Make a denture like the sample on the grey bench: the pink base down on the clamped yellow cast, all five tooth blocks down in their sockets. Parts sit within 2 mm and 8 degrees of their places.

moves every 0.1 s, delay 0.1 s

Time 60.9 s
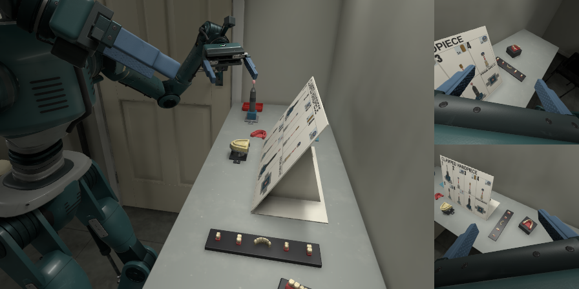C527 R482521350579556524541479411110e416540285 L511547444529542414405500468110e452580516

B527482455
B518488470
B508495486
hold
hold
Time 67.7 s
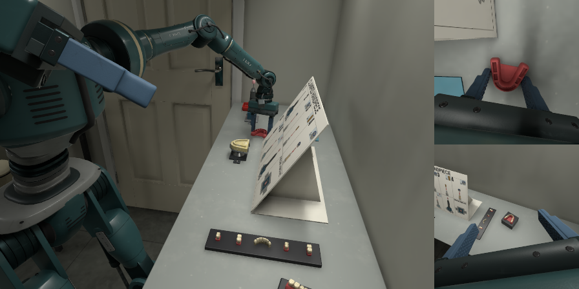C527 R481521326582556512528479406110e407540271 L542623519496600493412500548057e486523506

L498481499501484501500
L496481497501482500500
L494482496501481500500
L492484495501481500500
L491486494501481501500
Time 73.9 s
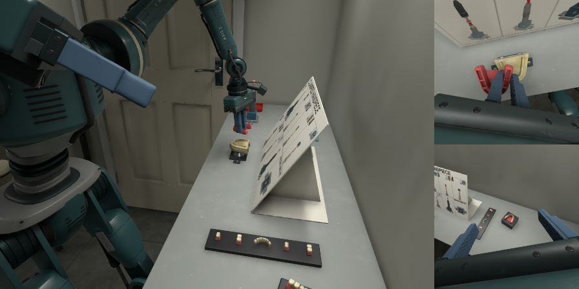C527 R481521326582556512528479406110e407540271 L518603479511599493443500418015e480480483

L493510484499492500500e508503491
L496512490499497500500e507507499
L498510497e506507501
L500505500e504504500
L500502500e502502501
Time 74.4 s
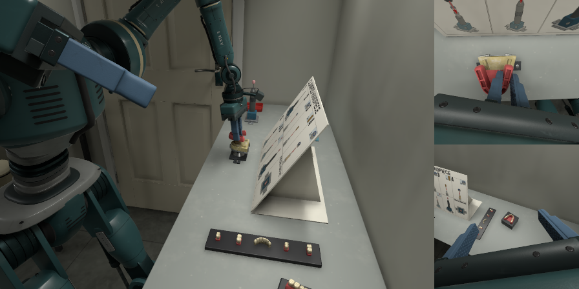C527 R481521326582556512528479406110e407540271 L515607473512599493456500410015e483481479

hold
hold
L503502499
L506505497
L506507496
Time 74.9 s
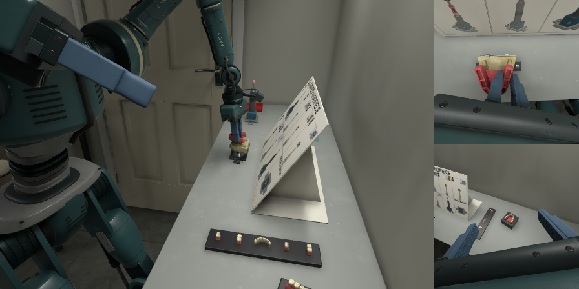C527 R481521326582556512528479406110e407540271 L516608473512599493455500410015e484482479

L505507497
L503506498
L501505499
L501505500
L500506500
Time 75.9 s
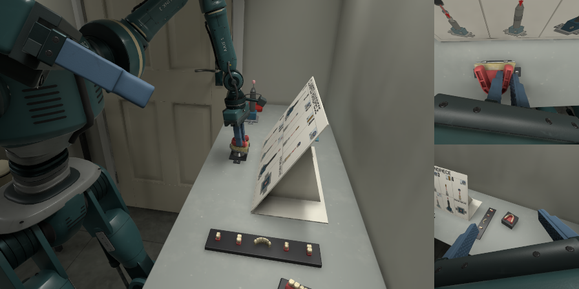C527 R481521326582556512528479406110e407540271 L518611471513599494456500410015e487485478

L498500501
L496495502
L492490504
L489489505
L493493503
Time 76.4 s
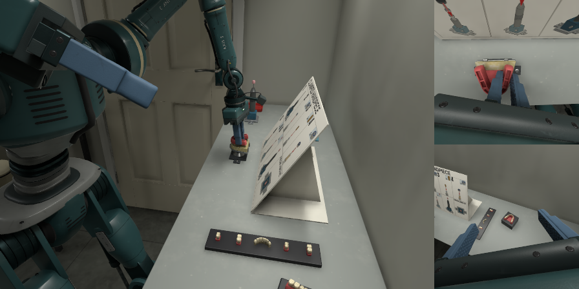C527 R481521326582556512528479406110e407540271 L516609472512599494456500410015e485483478

L498498501
hold
hold
L504503498
L508505496
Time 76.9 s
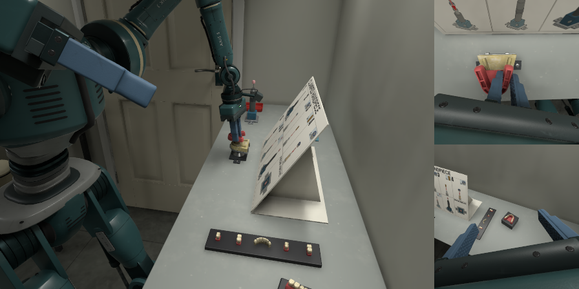C527 R481521326582556512528479406110e407540271 L514607473512599494456500410015e483481479

L509507496
L507507497
L503507498
L501506499
L501505500
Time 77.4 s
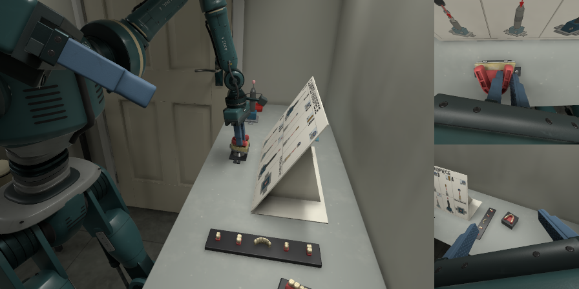C527 R481521326582556512528479406110e407540271 L518610471512599494456500410015e487484477

L501505500
hold
hold
L500503501500500499510
hold
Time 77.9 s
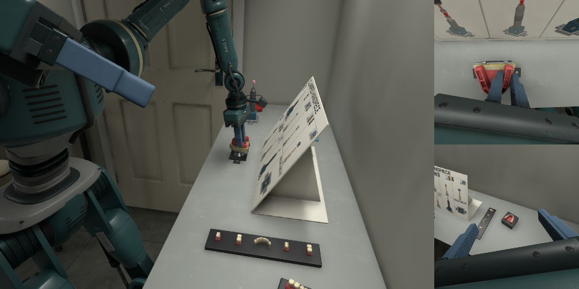C527 R481521326582556512528479406110e407540271 L518612471512599494456500410015e488485477

hold
L500502501500500500500
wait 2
L500496501
L500488500
L500477498e482484504
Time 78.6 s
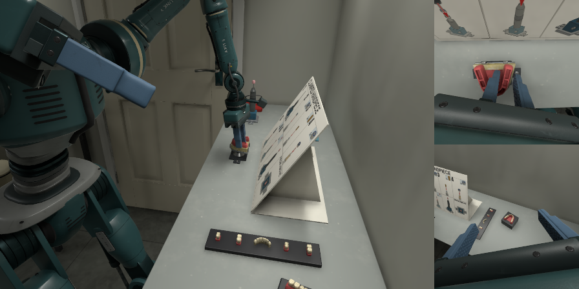C527 R481521326582556512528479406110e407540271 L518612471513599494456500410025e488485477

L498469494e475480509
L495469483501500500500e475481510
L494474472e480486507
L494483468e488493503
L495491472e495497500
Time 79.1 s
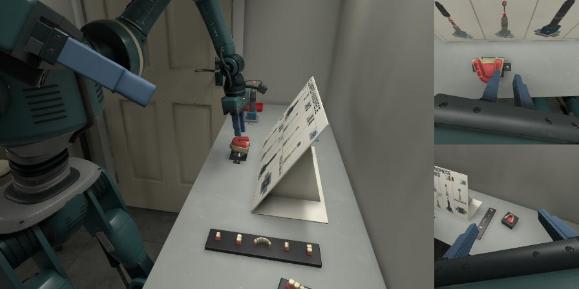C527 R481521326582556512528479406110e407540271 L516598464512599494456500410025e477476481

L497497483e500500500
Le500500501
hold
hold
hold
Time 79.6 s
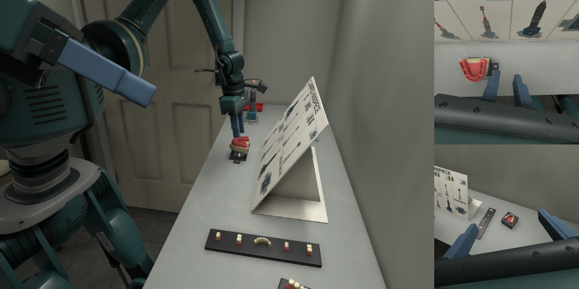C527 R481521326582556512528479406110e407540271 L514596457512599494456500410025e476476480

L499500500
L499499501e498501506
L498499503499500501500e496503513
L497499505e494506519
L495499506499501502500e492509524
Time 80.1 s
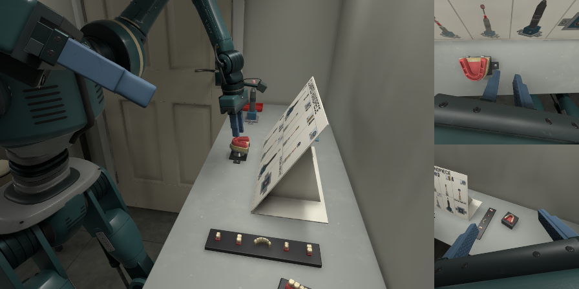C527 R481521326582556512528479406110e407540271 L514595457512599493456499410025e475476483

L494500506499502503500e491513528
L494500506498503503500e489517532
L493501505497503503500e488522535
L492502504497504503500e487527536
L493504503498505503500e488533536
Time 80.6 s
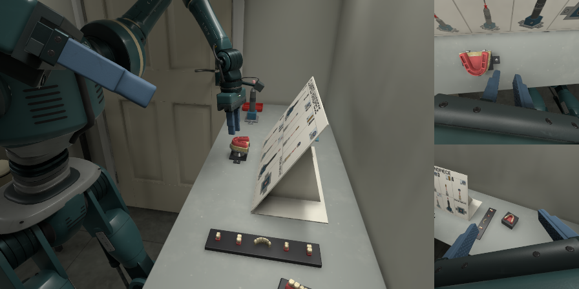C527 R481521326582556512528479406110e407540271 L511595460506599489452493413025e470484499

L493505501498506503500e489538535
L494505498498506503500e490543533
L496506495498507502500e493548528
L498507491498509501500e496552523
L499507488498509500500e499553517
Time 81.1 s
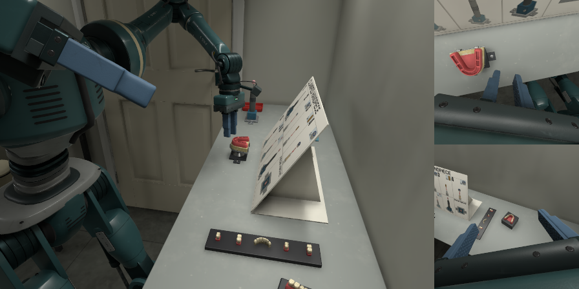C527 R481521326582556512528479406110e407540271 L508598459501599484442487419025e464504516

L501506486499509500500e502555512
L503504483499510499500e506556506
L504502480499510498500e510552500
L505501479500509498500
L505500479501509498500
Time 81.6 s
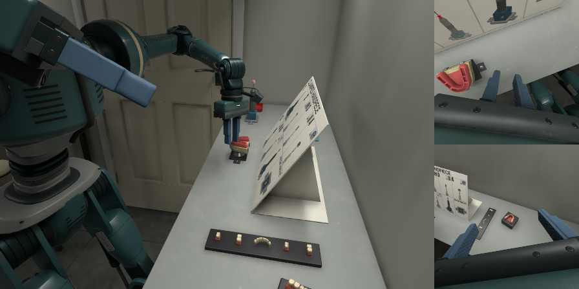C527 R481521326582556512528479406110e407540271 L509600450499598482428487431025e466532521

L507498479501508497500
L507496480501507496500
L506495481501506497500
L505495483501506497500
L505496486500504497500e509519487
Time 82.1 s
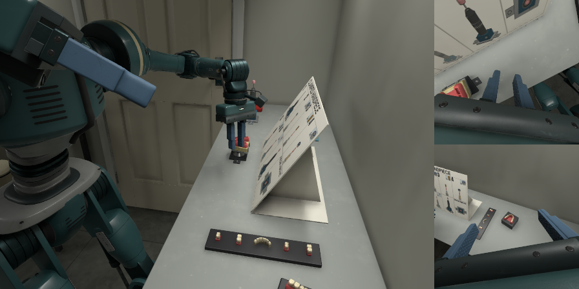C527 R481521326582556512528479406110e407540271 L512598440503599483419492442025e473553514

L503497490500503498500
L501498493500502499500
L501498496
hold
hold
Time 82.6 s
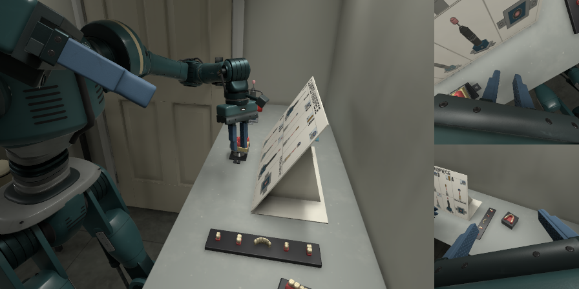C527 R481521326582556512528479406110e407540271 L513596436505598483417495445025e476559509

hold
L501500489500504500525
L501500475499508500500
L502500461498512500500
L503500453498515499500
L503500449498517499500e527515458
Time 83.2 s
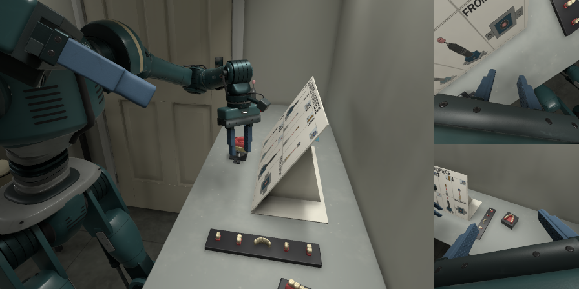C527 R481521326582556512528479406110e407540271 L514596427503598481412494454045e482565501

L503500448497517499500e525506460
L503500448497516498500
L502500448497516498500
L502500448496517498500
L504501449496517498500
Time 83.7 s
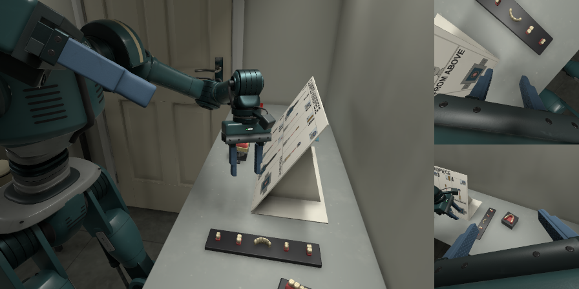C527 R481521326582556512528479406110e407540271 L515596399499597477402495483050e494570479

L507506451496516498500
L510513454496516498500
L514523459496516498500
L517529466496515497500
L514532478497509498500
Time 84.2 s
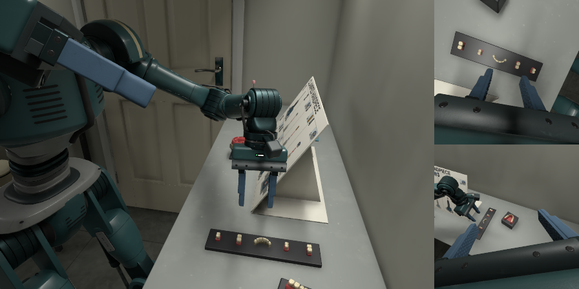C527 R481521326582556512528479406110e407540271 L519602374494596471401498513050e499571458

L508529488
L503523496
L502514499
L501506501
hold
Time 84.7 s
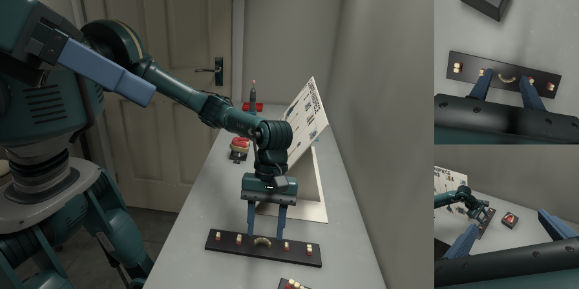C527 R481521326582556512528479406110e407540271 L523614368493595469402500521050e498574452

hold
L500500500500501500500
hold
L500500500500500500500
hold
L500501500
L498506500
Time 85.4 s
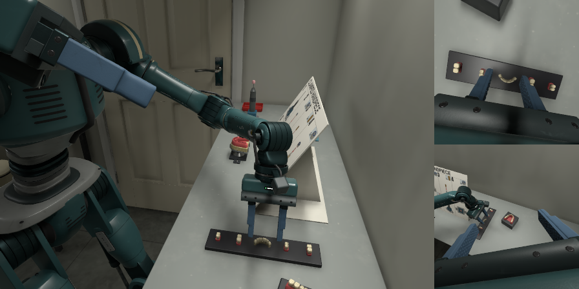C527 R481521326582556512528479406110e407540271 L523615368493595469402500521050e498574453

L496510500499500500500
L496512500
L499511500
L500507500
hold
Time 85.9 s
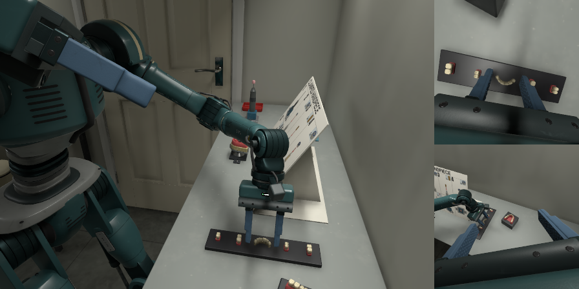C527 R481521326582556512528479406110e407540271 L522619368493595468402500521050e496576454

hold
hold
L500500500500500500460
L500500500500500500460
L500500500500500500460
L500500500500500500460
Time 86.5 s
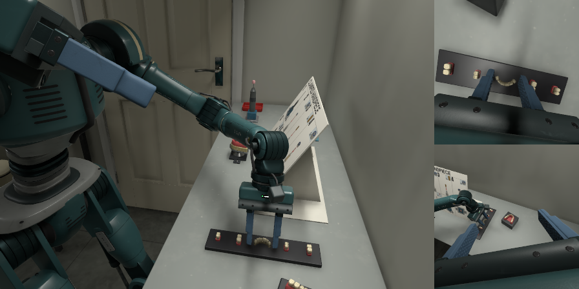C527 R481521326582556512528479406110e407540271 L522620368493595468402500521040e496576454

hold
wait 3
L500495500
L500488500500499500500
L501476500501494500500
L500468503503488501500e505493498
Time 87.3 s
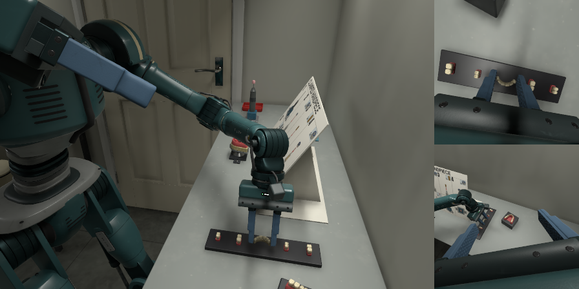C527 R481521326582556512528479406110e407540271 L522618368494595468402500521037e497575454

L496466510504484501500
L491469519503482501500
L488476530503482500500
L487484538503482501500
L491491543503481501500
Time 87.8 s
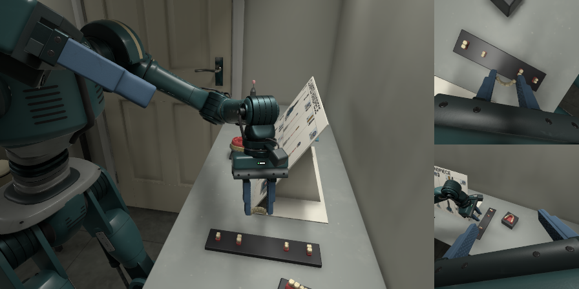C527 R481521326582556512528479406110e407540271 L519602375501596472400499493037e498572459

L495496546503481501500
L497499548502481500500
L498501548502481500500
L499501548502481500500e482498540
L500501548501482499500
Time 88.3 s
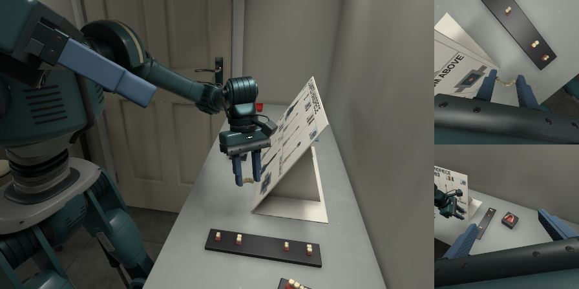C527 R481521326582556512528479406110e407540271 L516599399509597478409500460037e493572479

L499500548501482499500
L499500548501481499500
L499500548500481499500
L500500549500481498500
L500500549500481498500
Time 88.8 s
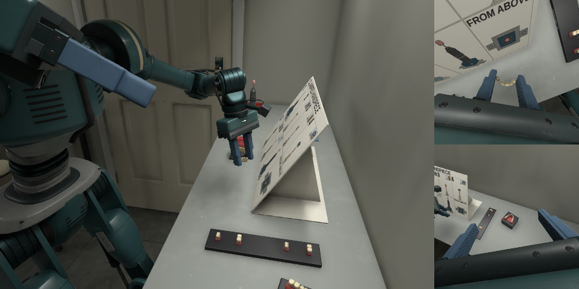C527 R481521326582556512528479406110e407540271 L516599424518597483427501431037e481565501

L499500548499482498500
L499500547499482498500
L500499546499482497500
L500499545499483497500
L500499546498483497500e478411501
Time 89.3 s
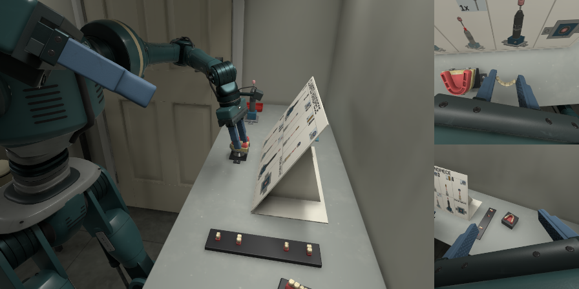C527 R481521326582556512528479406110e407540271 L516600449526596490455502411037e467537521

L500498548498484497500
L499498550498486497500
L499506542499492498500
L499515530500497499500
L500517516
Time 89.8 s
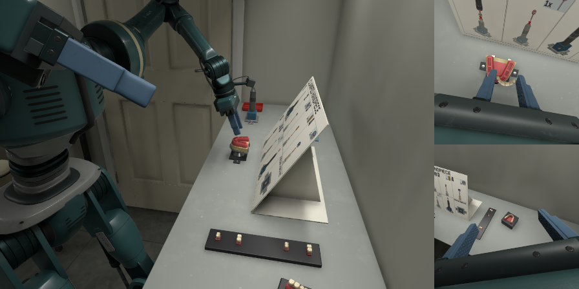C527 R481521326582556512528479406110e407540271 L516600473532595494479501402037e455503519

L500513506
L500507501
L500503500
hold
hold
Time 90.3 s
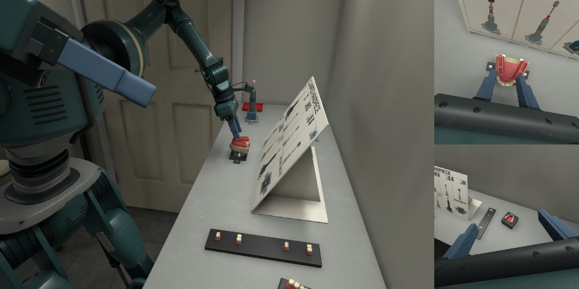C527 R481521326582556512528479406110e407540271 L516606477532595494479501402037e456505520

L500501497499501500500
L499502495498501500500
L499503496498501501500
L500504498
L501506500
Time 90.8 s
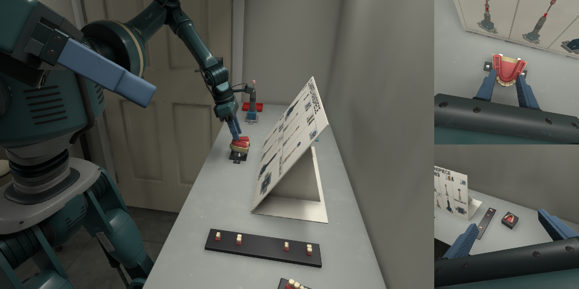C527 R481521326582556512528479406110e407540271 L515607476531595492478499402037e456506520

L500506500
L500504500
hold
hold
L499503500500500500510
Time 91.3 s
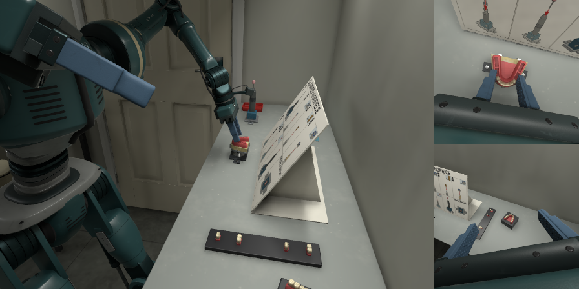C527 R481521326582556512528479406110e407540271 L516608476531595492478499403037e457507520

L499503500500500500509
hold
hold
hold
hold
L501493500
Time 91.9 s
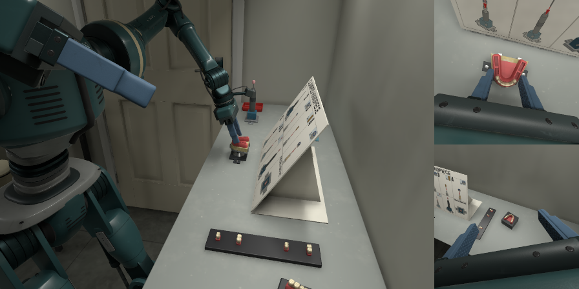C527 R481521326582556512528479406110e407540271 L515609476531595492478499403046e457508520

L501486498
L500480489
L500479477
L501486462
L502496451
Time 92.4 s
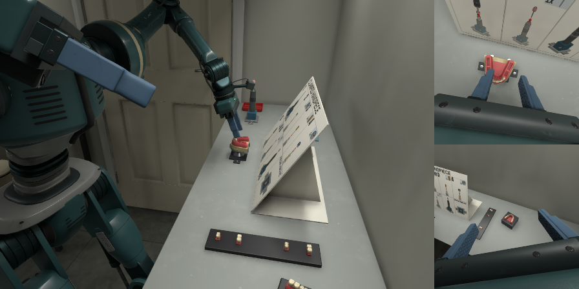C527 R481521326582556512528479406110e407540271 L516601469532595492478500403046e456506520

L502501450501504501500
L502501454502509502500
L501501458503514503500e522589488
L500501459504517503500e524579476
L500501459504518503500e527560468
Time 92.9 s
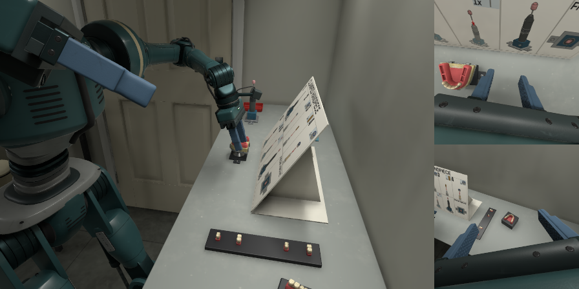C527 R481521326582556512528479406110e407540271 L516600447528595491466501406046e468542520

L500501460504518503500e527546465
L500500460504518502500e527534463
L500500460504519502500
L500500460503519502500
L500501461503518503500
